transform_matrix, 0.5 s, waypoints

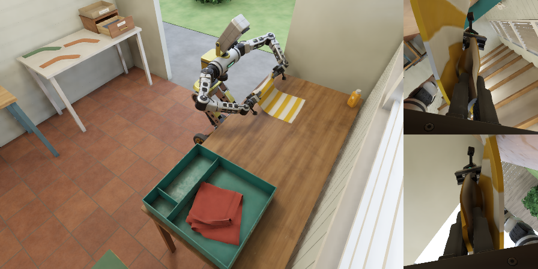R 415 -99 128, -2 100 1, -65 -1 -76, 8. L 411 128 129, 2 -100 0, 65 1 76, 8. Base. Camera 944 -1368 1180, -44 51 -74, 79 61 -5
right matrix: 0.760 -0.649 -0.018 0.415 0.018 -0.007 1.000 -0.099 -0.649 -0.761 0.006 0.128; gripper: 0.008
left matrix: 0.762 0.648 0.016 0.411 0.012 0.011 -1.000 0.128 -0.648 0.762 0.000 0.129; gripper: 0.008
base: 0.000 0.000 0.000

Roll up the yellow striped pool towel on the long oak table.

right matrix: 0.463 -0.886 -0.018 0.422 0.009 -0.015 1.000 -0.100 -0.886 -0.463 0.001 0.128; gripper: 0.007
left matrix: 0.461 0.887 0.018 0.417 0.007 0.016 -1.000 0.127 -0.887 0.461 0.001 0.128; gripper: 0.007
